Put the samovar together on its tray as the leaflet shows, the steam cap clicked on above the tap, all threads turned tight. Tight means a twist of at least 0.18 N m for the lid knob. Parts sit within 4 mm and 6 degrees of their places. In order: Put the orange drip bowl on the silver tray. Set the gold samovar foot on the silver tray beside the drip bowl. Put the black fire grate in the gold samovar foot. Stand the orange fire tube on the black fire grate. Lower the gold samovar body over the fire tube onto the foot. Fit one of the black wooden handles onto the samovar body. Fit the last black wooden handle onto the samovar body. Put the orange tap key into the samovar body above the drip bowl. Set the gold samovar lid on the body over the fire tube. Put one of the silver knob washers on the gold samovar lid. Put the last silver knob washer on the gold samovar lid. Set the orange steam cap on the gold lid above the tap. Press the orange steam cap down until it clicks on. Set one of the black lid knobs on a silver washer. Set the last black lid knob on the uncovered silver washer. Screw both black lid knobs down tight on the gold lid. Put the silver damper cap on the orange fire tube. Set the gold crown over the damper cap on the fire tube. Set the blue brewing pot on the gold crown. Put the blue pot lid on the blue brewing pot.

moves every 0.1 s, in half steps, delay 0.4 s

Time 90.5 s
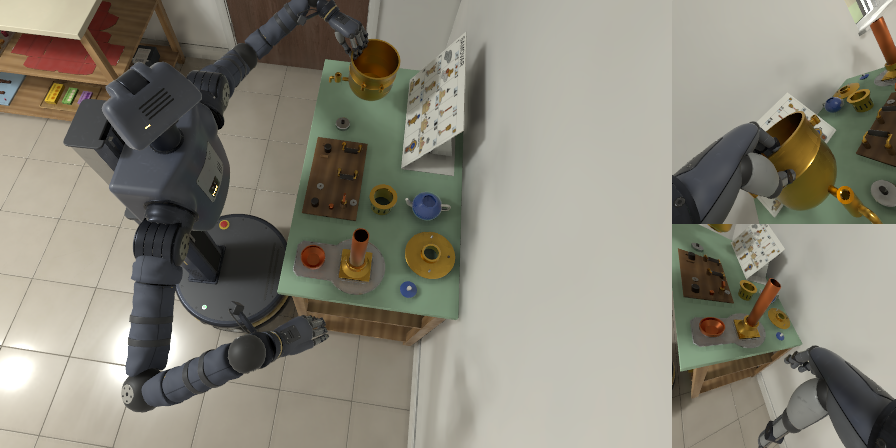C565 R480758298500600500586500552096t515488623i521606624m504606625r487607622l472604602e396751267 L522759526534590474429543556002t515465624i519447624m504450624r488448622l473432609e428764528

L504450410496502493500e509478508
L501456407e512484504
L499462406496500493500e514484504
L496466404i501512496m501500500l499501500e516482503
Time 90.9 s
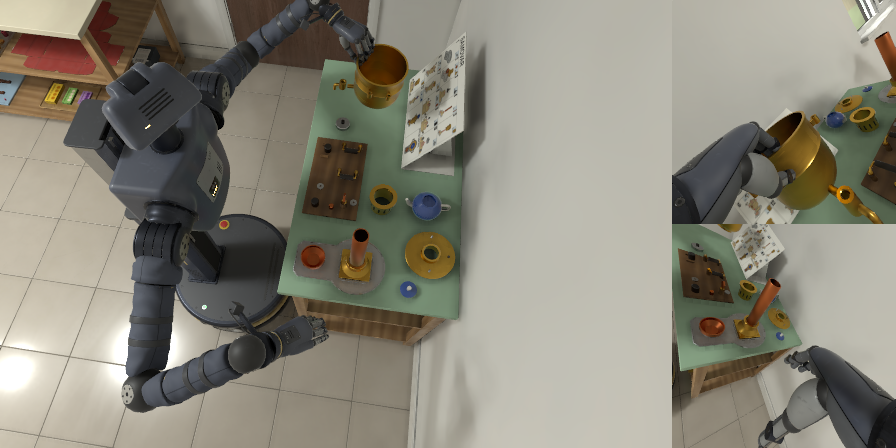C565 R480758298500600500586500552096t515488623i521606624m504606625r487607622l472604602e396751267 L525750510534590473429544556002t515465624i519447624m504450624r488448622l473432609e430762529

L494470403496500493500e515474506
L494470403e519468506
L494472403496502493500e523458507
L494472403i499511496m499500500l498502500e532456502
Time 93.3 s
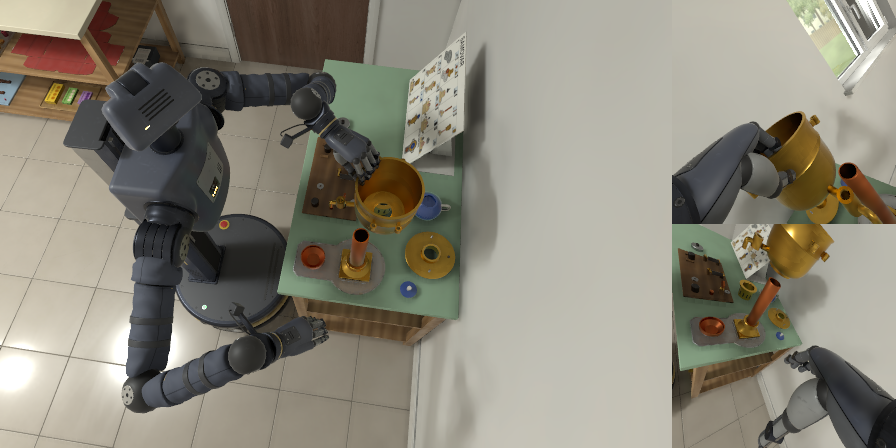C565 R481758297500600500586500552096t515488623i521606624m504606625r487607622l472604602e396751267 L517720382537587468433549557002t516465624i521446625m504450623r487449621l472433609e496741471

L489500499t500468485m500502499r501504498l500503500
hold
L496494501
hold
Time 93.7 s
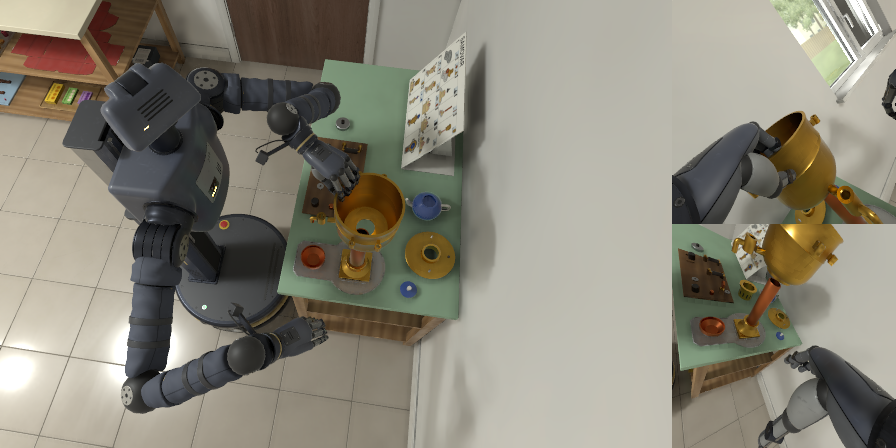C565 R480758297500600500586500552096t515488623i521606624m504606625r487607622l472604602e396751267 L506721374538587468434550556002t516466624i521446625m504451623r487449621l472433609e497740463

hold
hold
hold
hold
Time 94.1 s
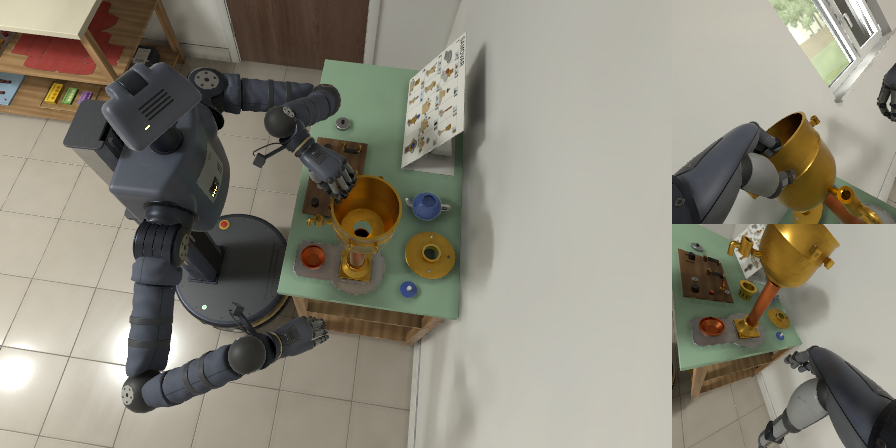C565 R480758297500600500586500552096t515488623i521606624m504606625r487607622l472604602e396751267 L505722374538587468434550556002t516466624i521446625m504450623r488449621l473434609e497740463

L494490502
hold
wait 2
L497494503494506494500
L497500503492510494500
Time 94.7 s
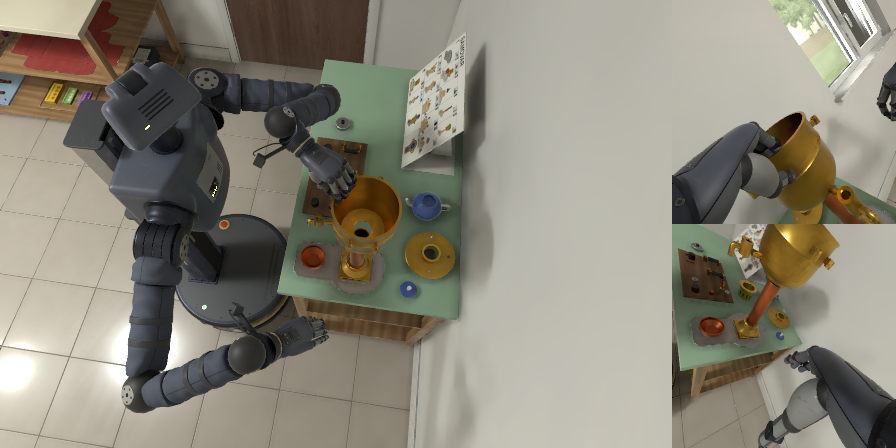C565 R480758297500600500586500552096t515488623i521606624m504606625r487607622l472604602e396751267 L505721374538587468434549556002t516466624i521446625m504450623r488449621l473434609e497740463

L497512503492508496500
L497524503t499468485m500501499r500503498
L499538503
L496548501
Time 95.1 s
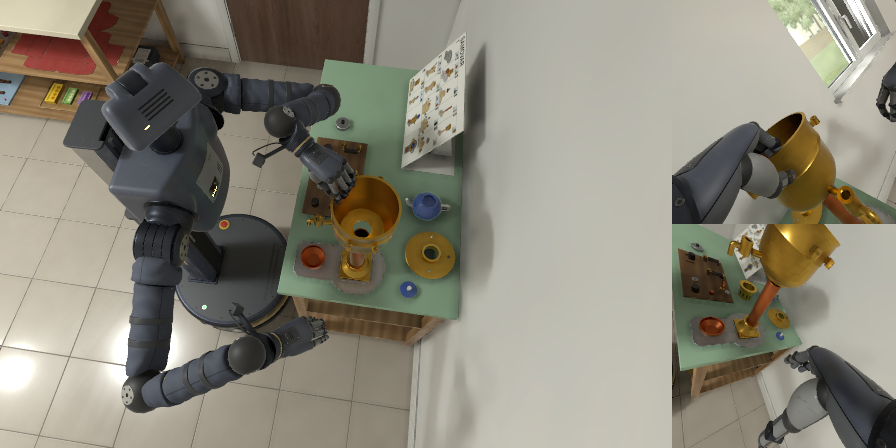C565 R480758297500600500586500552096t515488623i521606624m504606625r487607622l472604602e396751267 L505722374537586465436551557002t516465624i521446625m504450623r488449621l473434609e496742465

L496558501
L496566501e476546525
L497570503e473544528
L497570503
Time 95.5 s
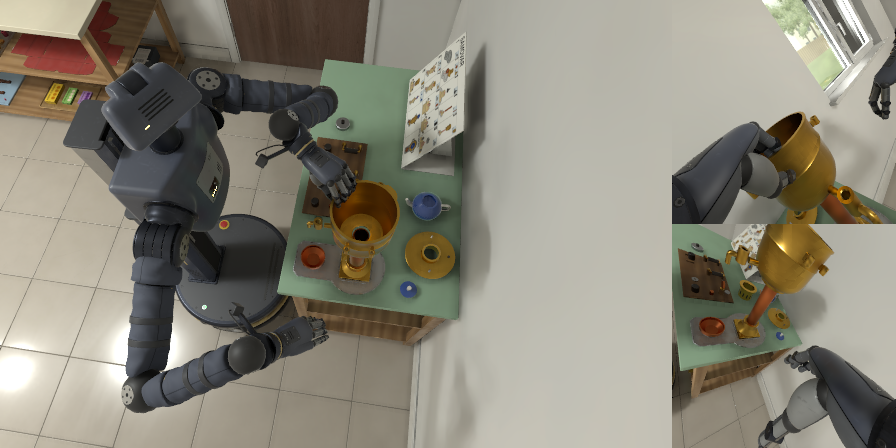C565 R480758297500600500586500552096t515488623i521606624m504606625r487607622l472604602e396751267 L505729374536586463437551558002t515465624i521446625m504450623r487449621l473434609e494749468

L496568501
L496568501
L497568503
L497568503
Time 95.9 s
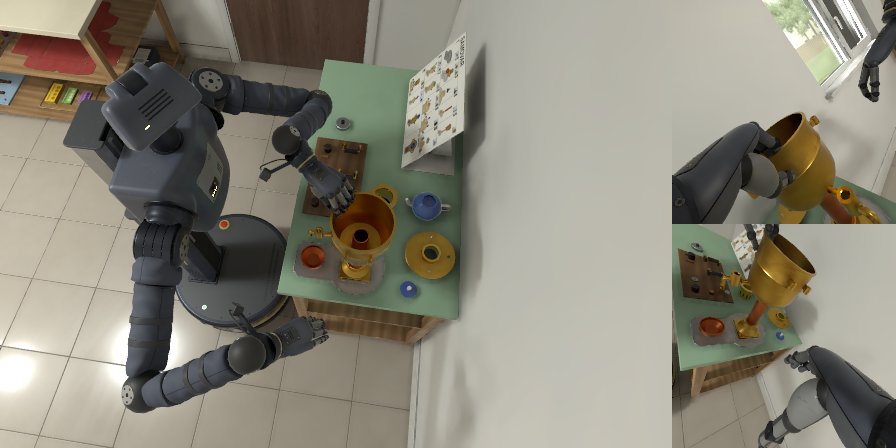C565 R480758297500600500586500552096t515488623i521606624m504606625r487607622l472604602e396751267 L505743374536586463437551558002t515466624i521446625m504450623r487448621l472434609e490757472

L497564503e467532521
L496554501
L498530501
L498506501
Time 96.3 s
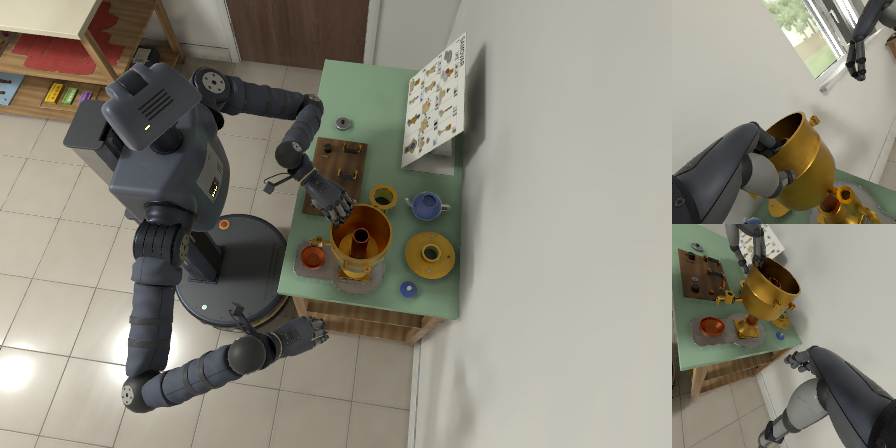C565 R480758297500600500586500552096t515488623i521606624m504606625r487607622l472604602e396751267 L505762374536586463437551558002t515466624i521446625m504450623r487448621l472434609e481770479

hold
hold
Lt498468485m500501500r501502499l501503499
hold
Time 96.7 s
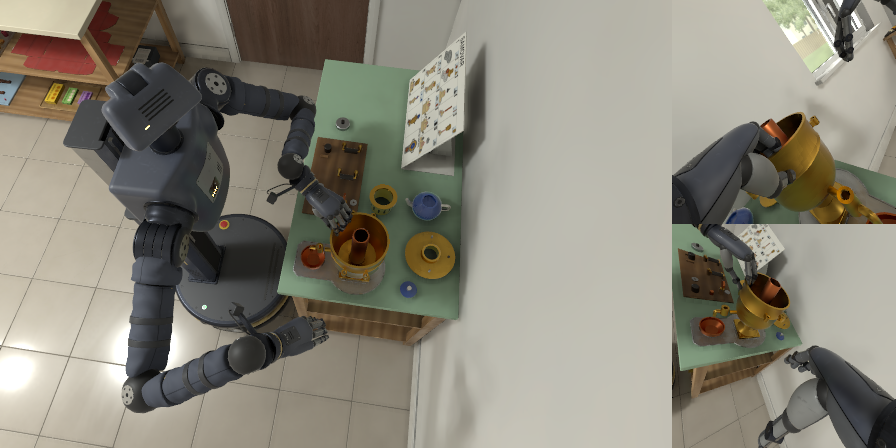C565 R480758297500600500586500552096t515488623i521606624m504606625r487607622l472604602e396751267 L505773374536586463437551558003t515466624i521446626m504450623r487448621l473434609e477774481

hold
L499496503497500497500l500501500
L499502503495500497500
L498504501
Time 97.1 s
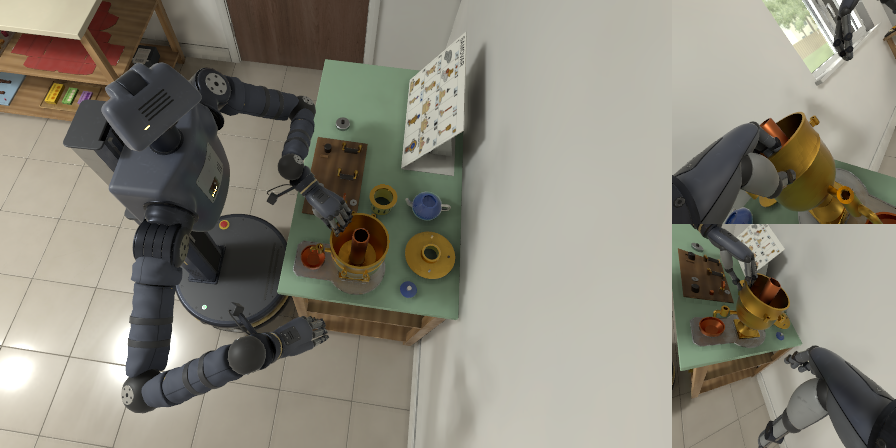C565 R480758297500600500586500552096t515488623i521606624m504606625r487607622l472604602e396751267 L505773374536586463437551558003t515466624i521446626m504450624r488448621l473434609e477774481

L496504501
L496506501
L499506503
L499500503
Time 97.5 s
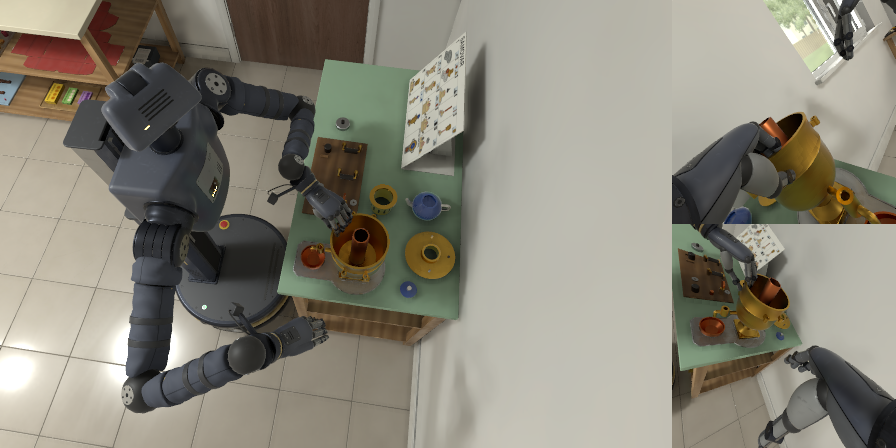C565 R480758297500600500586500552096t515488623i521606624m504606625r487607622l472604602e396751267 L505774374535586463436551558002t515465624i521446626m504450624r488448621l473433609e476775482

hold
hold
L498500501500500500500t499483494i500506498m500501500r500501500l499501500
Lt501500500i500501500m500501500r500501500l500500501
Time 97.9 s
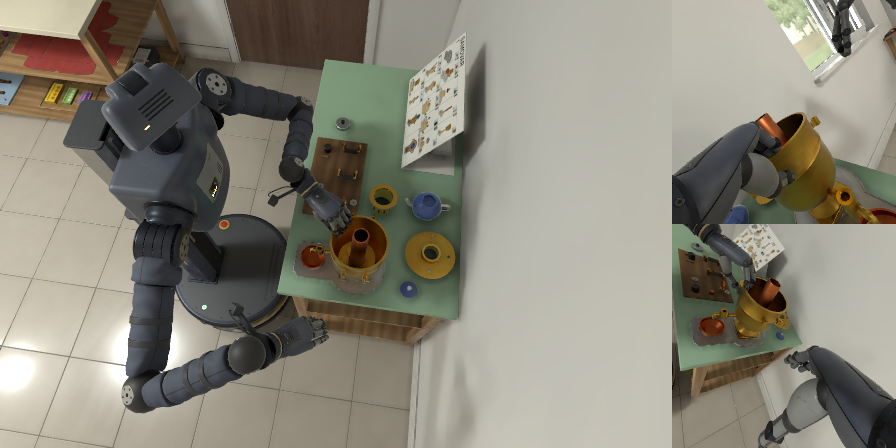C565 R480758297500600500586500552096t515488623i521606624m504606625r487607622l472604602e396751267 L505777374535586463436551558002t515465624i521446626m504450624r488448621l473433609e475776482

L498498501t500502500i500498500m500498500r500498500l500498500
Lt500503500i500497500m500497500r500497500l500497500
Lt499502500i500497500m500495500r500496500l501497499
Lt499506500i500491500m500489501r500492500l500492500
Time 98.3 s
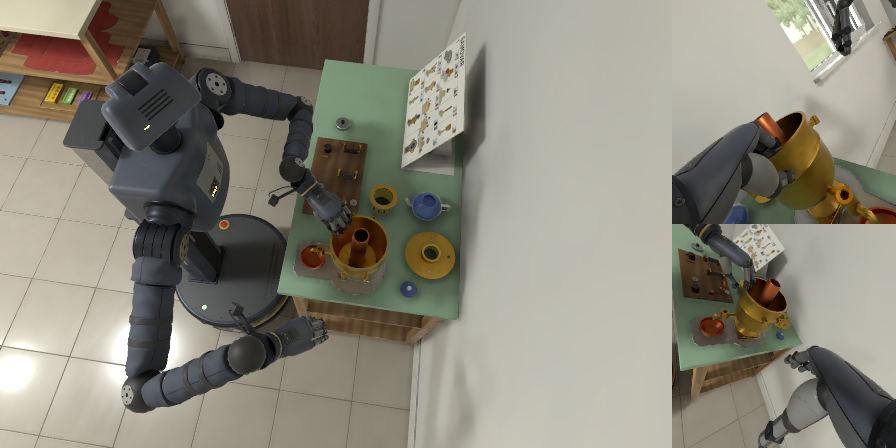C565 R480758297500600500586500552096t515488623i521606624m504606625r487607622l472604602e396751267 L505777374534587463436550558003t515466624i521446626m504450624r488447621l473433609e475775482

Lt500510500i500486500m500485501r500488500l500489500
Lt500506500i500489500r500489501l500495500
Li500494500m500492501r500491500l500499500
Ll500504500
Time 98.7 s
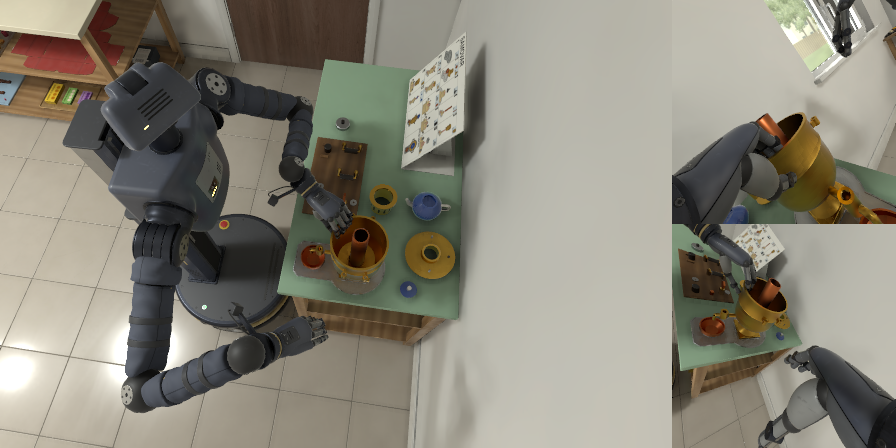C565 R480758298500600500586500552096t515488623i521606624m504606625r487607622l472604602e396751267 L505776374535586462436551558012t515470625i521441626m504444624r488443621l473429609e475776482

Lm500498500l499505500
hold
Ll500503500
hold
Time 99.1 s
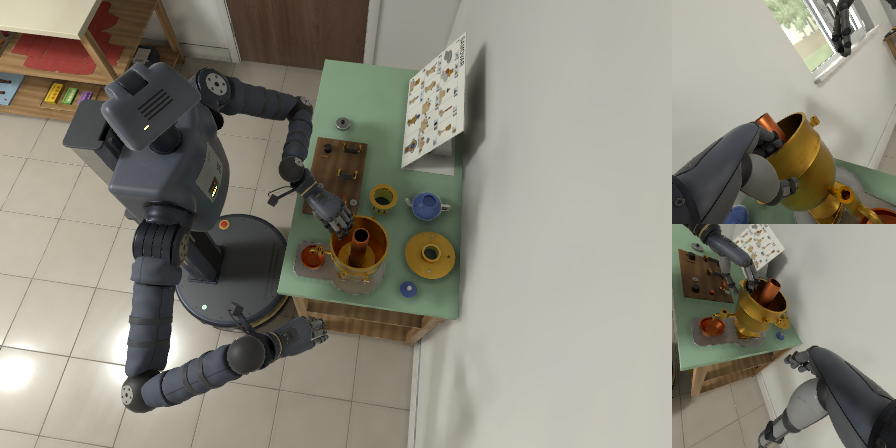C565 R480758297500600500586500552096t515488623i521606624m504606625r487607622l472604602e396751267 L505777374535586462436551558030t515476625i521430626m504432625r488431621l473424609e475776482

L500488500
L500466500
L500448500
L500440500
L500442500
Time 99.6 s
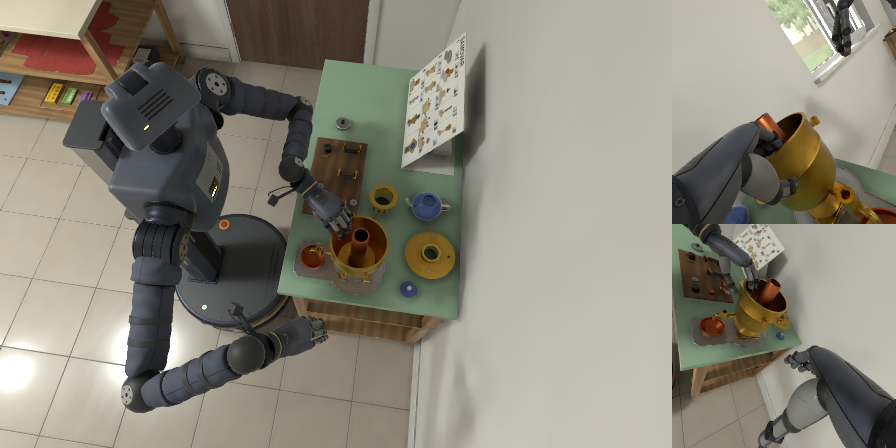C565 R480758297500600500586500552096t515488623i521606624m504606625r487607622l472604602e396751267 L505777374535586463436551558031t515476625i521430626m504431625r488430621l473428609e475775482

L500448500e527468485
L500462500
hold
hold
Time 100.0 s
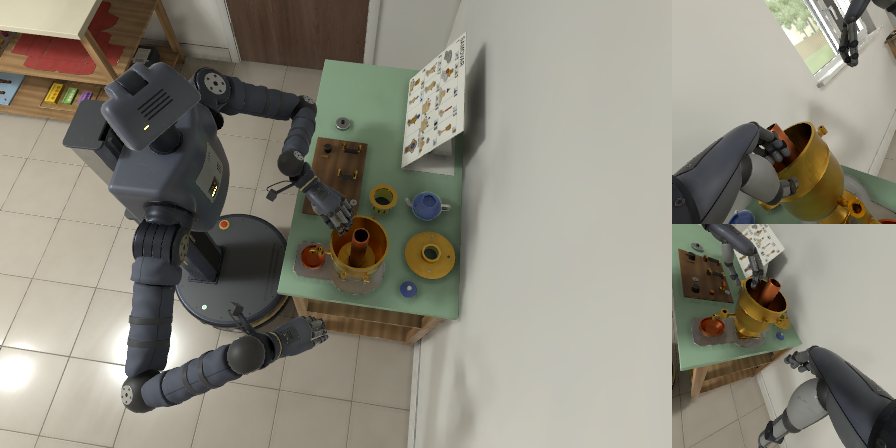C565 R480758297500600500586500552096t515488623i521606624m504606625r487607622l472604602e396751267 L505766374535586462436551558031t515476625i521430626m504431625r488430621l473428609e481770479

L498500501
hold
R500498500 L500498500
R500490500e500490500 L500490500e500490500
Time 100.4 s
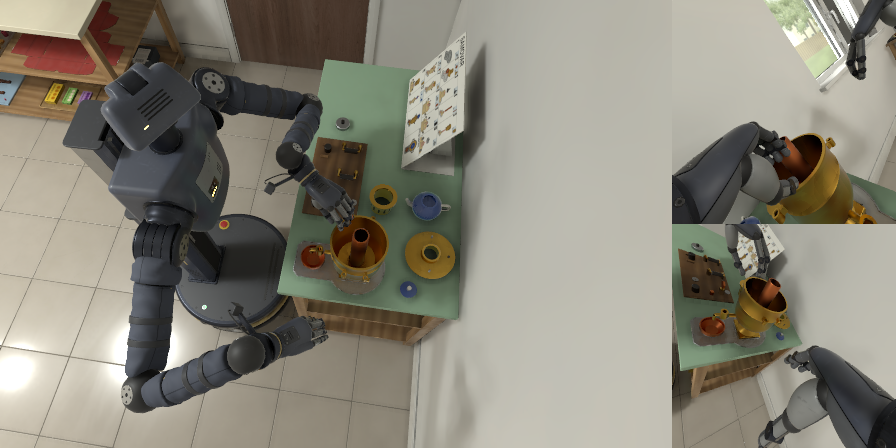C565 R480758297500600500586500552096t515488623i521606624m504606625r487607622l472604602e396751267 L505759374535586463436551558031t515476625i521430626m504431625r488430621l473428609e483767478

R500480500e500480500 L500480500e500480500
R500472500e500472500 L500472500e500470500
R498464501e500466500 L500464500e500464500
R500456500e502458499 L500456500e502458499
R501448502e503450497 L498448501e505454496
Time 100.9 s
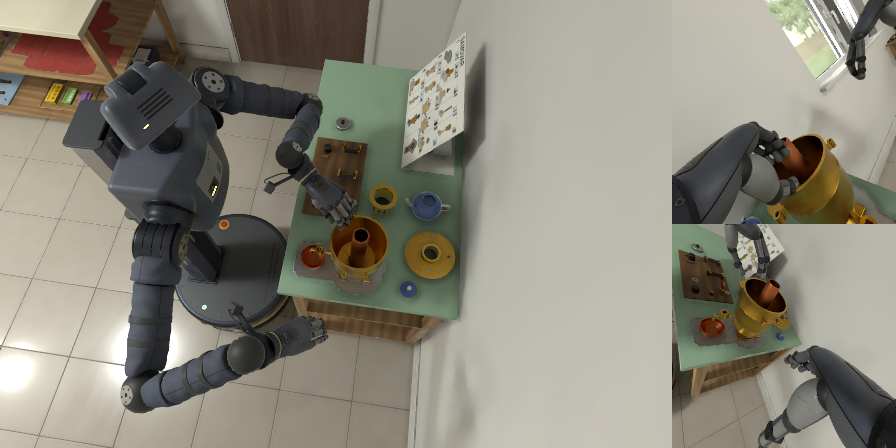C565 R480756297500600500586500552096t515488623i521606624m504606625r487607622l472604602e396749267 L505757374535586462436551558031t515476625i521430626m504431625r488430621l473428609e483765478

R501452502e501454497 L498452501e503456497
R500460500e500460500 L500460500e500460500
R500462500e498462501 L500462500e498462501
R500460500e500460500 L501460502e500460500
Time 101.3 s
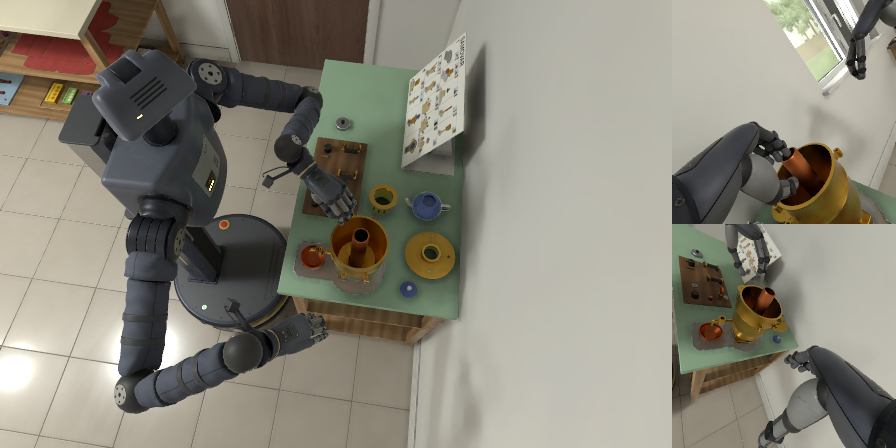C565 R480746297500600500586500552096t515488623i521606624m504606625r487607622l472604602e396740266 L505748374535586462436551558031t515476625i521430626m504431625r488430621l473428609e484756477

R498460501e500462500 L500460500e500460500
R498460501e500460500 L500460500e500460500
R500460500e500460500 L500460500e500460500
R500462500e500462500 L500462500e498462501
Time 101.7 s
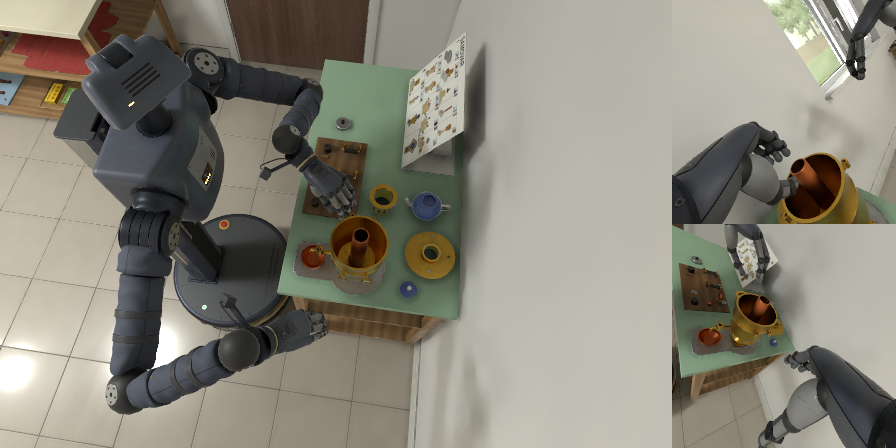C565 R480737297500600500586500552096t515488623i521606624m504606625r487607622l472604602e396731266 L505739374535586462436551558031t515476625i521430626m504431625r488430621l473428609e484747477

R500460500e500460500 L500460500e500460500
R500460500e500460500 L500460500e500460500
R500462500e500462500 L498462501e500460500
R500460500e500460500 L499460503e500460500
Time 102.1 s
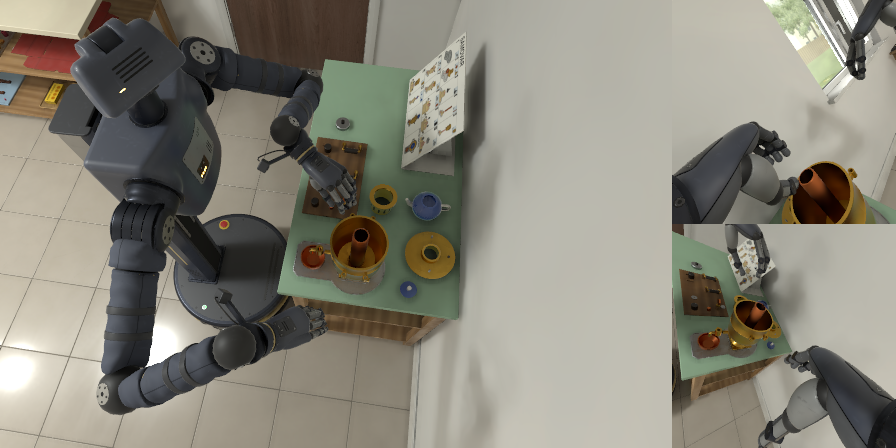C565 R480728297500600500586500552096t515488623i521606624m504606625r487607622l472604602e396722266 L505730373535586462436551558031t515476625i521430626m504431625r488430621l473428609e484739477

R500460500e500460500 L501460502e500460500
R500460500e500460500 L500460500e500460500
R500460500e500460500 L500460500e500460500
R498460501e500460500 L500460500e500460500
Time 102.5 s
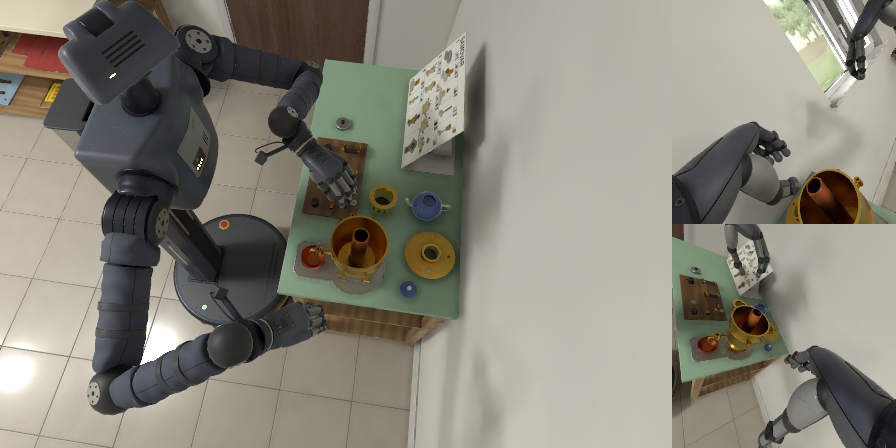C565 R480720297500600500586500552096t515488623i521606624m504606625r487607622l472604602e396713266 L505721374535586462436551558031t515476625i521430626m504431625r488430621l473428609e484730477

R499462503e500462500 L500462500e500462500
R501464502e501464502 L500464500e498464501
R500462500e501462502 L500462500e498462501
R500460500e500460500 L500460500e500458500
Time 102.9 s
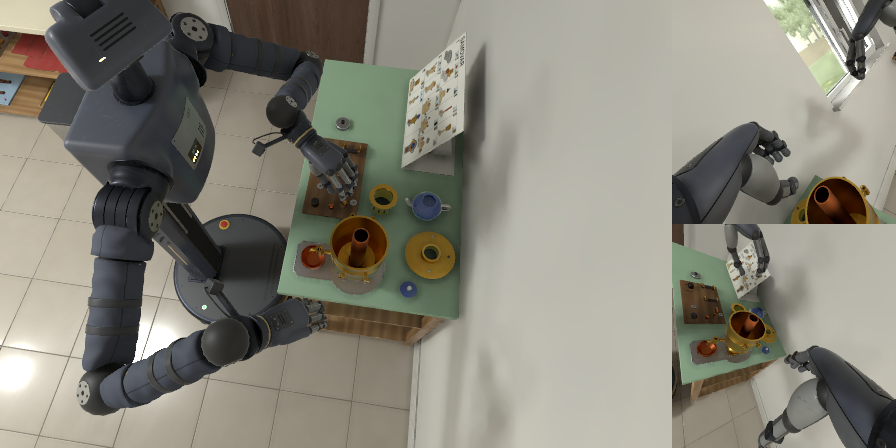C565 R480711297500600500586500552096t515488623i521606624m504606625r487607622l472604602e396705266 L505712374535586462436551558031t515476625i521430626m504431625r488430621l473428609e484721477

R500460500e500460500 L498460501e500460500
R500464500e498464501 L500464500e498462501
R500472500e497470503 L500472500e495468504
R500484500e499482503 L501484502e495480504
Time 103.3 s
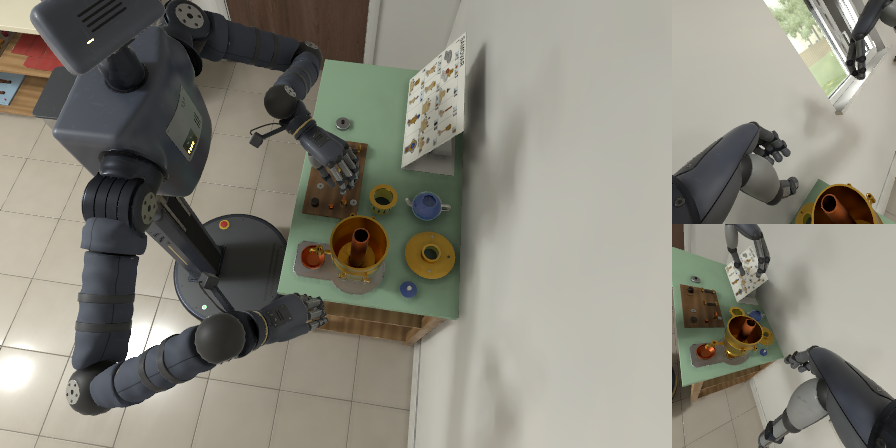C565 R480703297500600500586500552096t515488623i521606624m504606625r487607622l472604602e396696266 L505704373535586462436551558031t515476625i521430626m504431625r488430621l473428609e484713477

Le498492501
hold
R500498500 L500498500
hold
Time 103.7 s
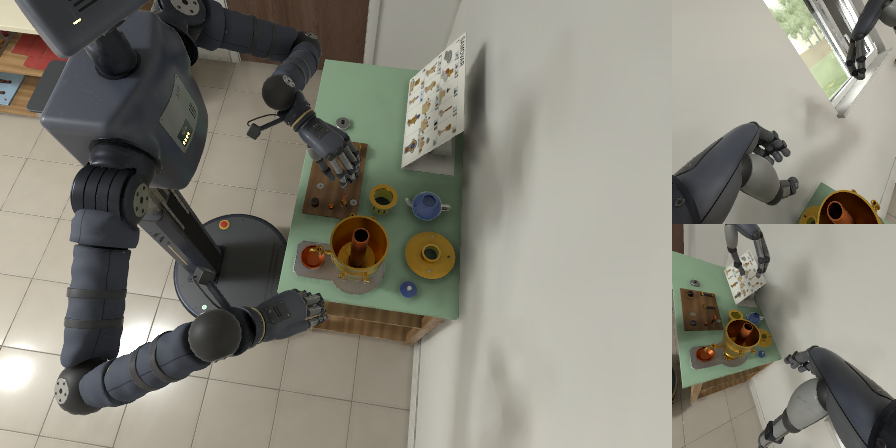C565 R480697297500600500586500552096t515488623i521606624m504606625r487607622l472604602e396690267 L505698374535586462436551558031t515476625i521430626m504431625r488430621l473428609e483706478

hold
hold
B500500492
B500500478
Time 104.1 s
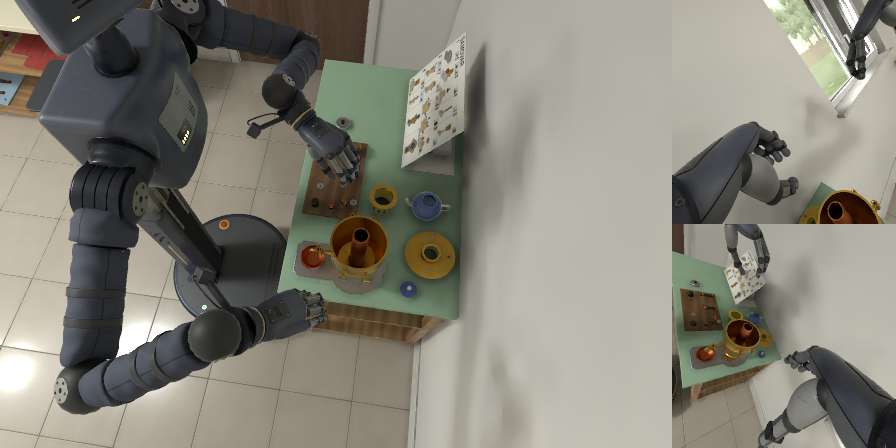C565 R480697297500600500586500552096t515488623i521606624m504606625r487607622l472604602e396690267 L505698374535586462436551558031t515476625i521430626m504431625r488430621l473428609e483706478

L499498498 B500500460
R497498497 L498498494 B500500447
R494498496 B500500437
L497500497 B500500432
R498500501 B500500430
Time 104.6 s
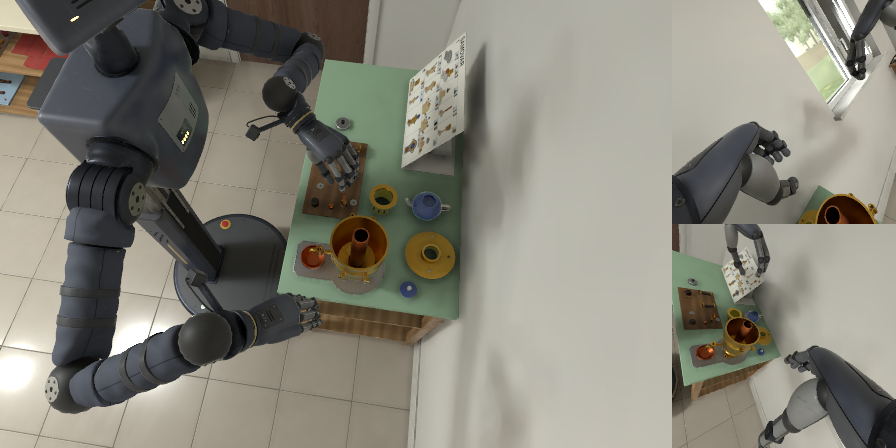C565 R476697294500600500588500548096t515488623i521606624m504606625r487607622l472604602e392690267 L504698369533586461439551560031t515476625i521430626m504431625r488430621l473428609e485706475

B500500432
B500500438
B500500448
B500500461
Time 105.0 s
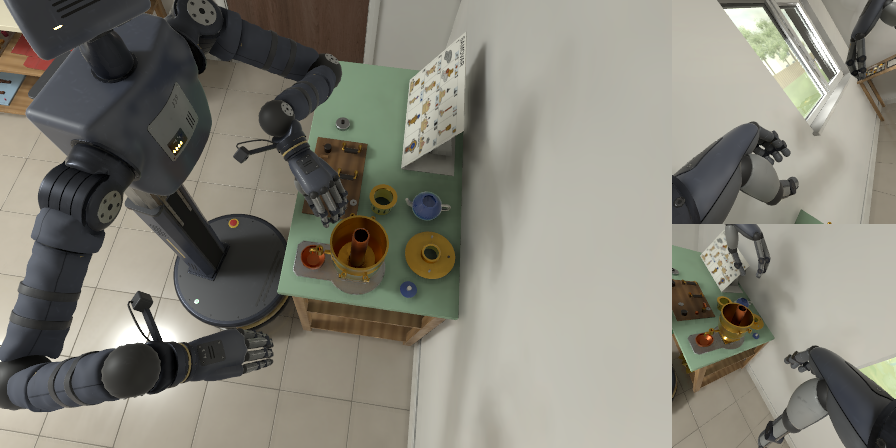C565 R450697278500600500596500528096t515488623i521606624m504606625r487607622l472604602e361690270 L494698345524586455453551572031t515476625i521430626m504431625r488430621l473428609e500706451

B500500477
R503500503 L503498503
R506500504 L504500505
R505498503 L504500505
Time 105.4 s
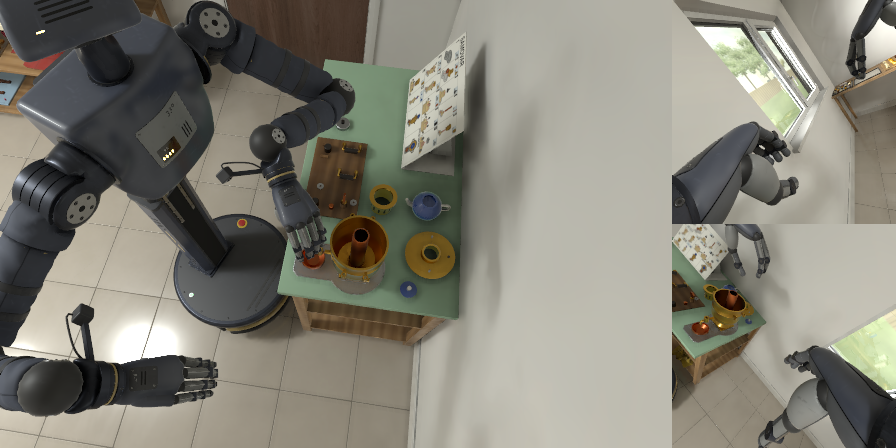C565 R429697270500600500599500512096t515488623i521606624m504606625r487607622l472604602e340690277 L483698329517586452466551579031t515476625i521430626m504431625r488430621l473428609e506706433

hold
hold
hold
hold
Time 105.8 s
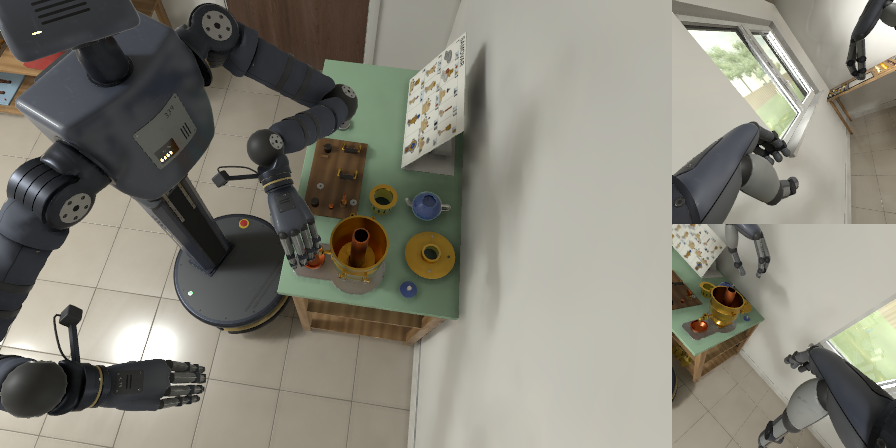C565 R428697270500600500599500511096t515488623i521606624m504606625r487607622l472604602e338690278 L482698329516586451467551579031t515476625i521430626m504431625r488430621l473428609e507706432

hold
hold
Lt500501500i500497500m500499500
Lt500510502i501487502m500492502r500507497l500502499
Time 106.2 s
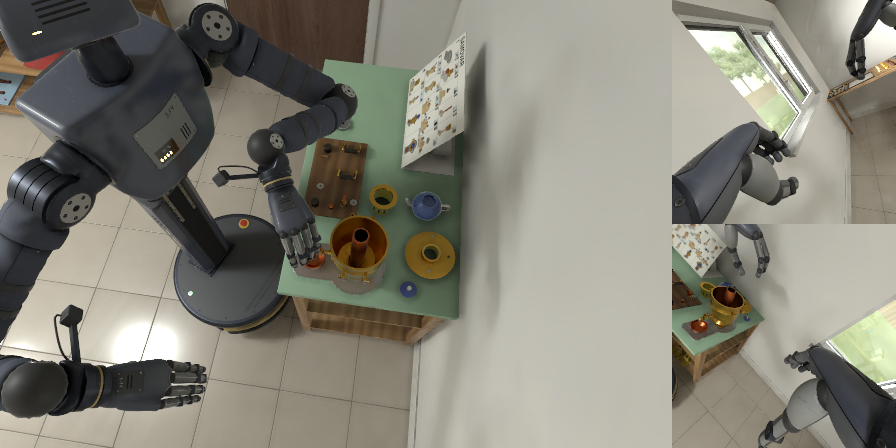C565 R427697270500600500599500511096t515488623i521606624m504606625r487607622l472604602e338690278 L482698329516586451467551579031t515476625i521430626m504431625r488430621l473428609e507706432

Lt500524501i501477501m501480502r501524481l504517493
Lt500529499i502473499m502473501r502528464l506529477
Lt500527497i502477497m502473499r502521452l506529461
Lm502481498r501508467l502515461
